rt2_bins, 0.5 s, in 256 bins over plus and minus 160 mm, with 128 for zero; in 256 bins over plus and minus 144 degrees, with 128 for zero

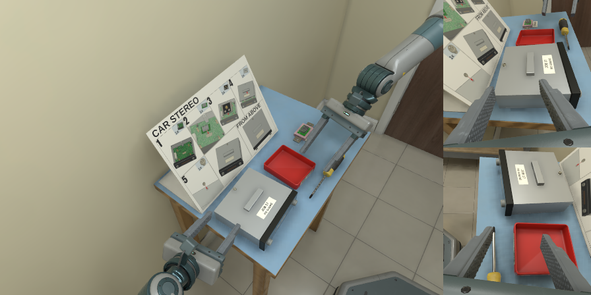R 521 -147 106, 23 63 -74, 96 -29 5, 76. L 639 168 102, 10 -88 -47, -99 -11 0, 70. Base. Camera 406 424 815, 40 -50 -77, -82 -56 -7

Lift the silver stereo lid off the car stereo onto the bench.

0 157 199 138 127 129 105 67 128 128 128 128 128 128 115 128 128 128
